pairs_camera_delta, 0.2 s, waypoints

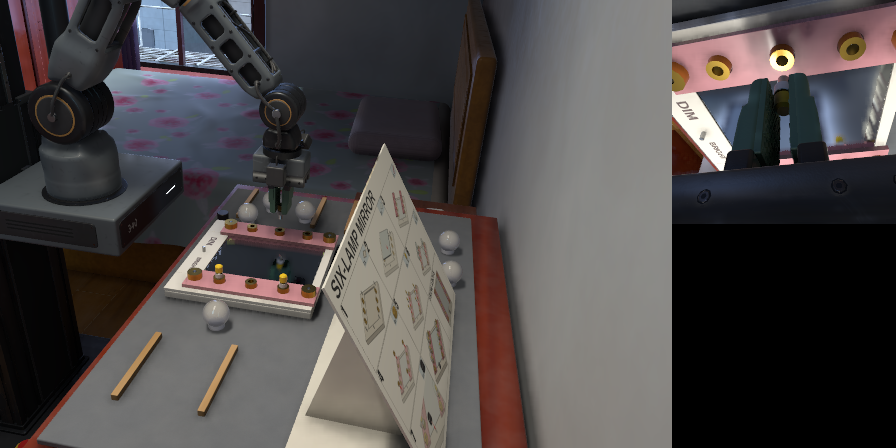R -104 -38 1111, -7 88 47, 98 14 -13, 11. Base. Camera 599, 6 -88 -47

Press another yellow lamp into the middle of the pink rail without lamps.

position x=-2 y=+14 z=+8 rotation rx=+0.1 ry=+0.0 rz=+0.0 grip=-5 | base forward=+0 left=+0 turn_left=+0.0
